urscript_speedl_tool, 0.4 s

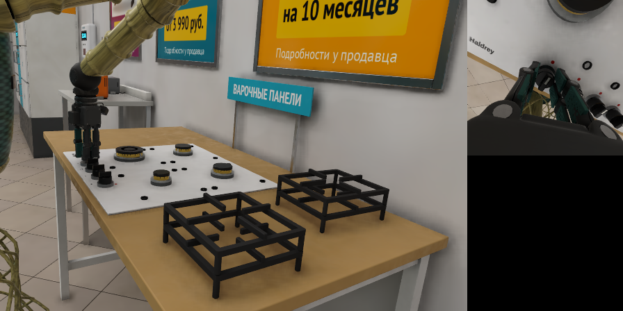R -432 299 1102, 0 100 0, 75 0 -66, 31. Base. Camera 344, 2 24 97, 100 -7 0

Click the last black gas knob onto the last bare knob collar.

speedl(in_tool([0.001, 0.000, 0.024, 0.00, 0.00, 0.00]), a=5)
rq_move(255)
set_base([0.000, 0.000, 0.000])
